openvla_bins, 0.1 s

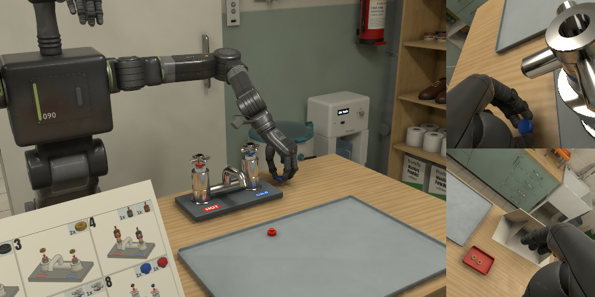R -280 -276 966, 3 94 34, 47 28 -84, 96, tips 15 -12 123, 21 106 124, 4 106 125, -13 107 122, -28 104 102. L 163 80 1307, 4 94 34, -80 -18 58, 12, tips 14 -32 124, 25 -60 126, 6 -59 125, -10 -40 63, -21 -39 57. Camera 1402, -4 -94 -34

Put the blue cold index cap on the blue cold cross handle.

128 128 128 128 128 128 255 128 128 128 128 128 128 128 128 128 128 128 128 128 128 128 128 125 127 128 128 128 0 128 128 128 128 129 128 128 128 128 128 128 127 128 128 128
